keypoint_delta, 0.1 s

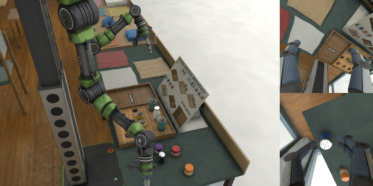R 20 1074 657, 0 100 0, -6 0 100, 55, tips 0 -37 145, 12 35 147, -12 35 147. L 13 832 1491, 0 100 0, 68 0 -73, 126, tips 0 75 145, 12 -74 147, -12 -74 147. Base. Camera 1135, 0 63 77, 100 1 0

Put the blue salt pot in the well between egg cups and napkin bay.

R500508501500499503500500494t500500500i500500500m500500500 L500500500 B500500500
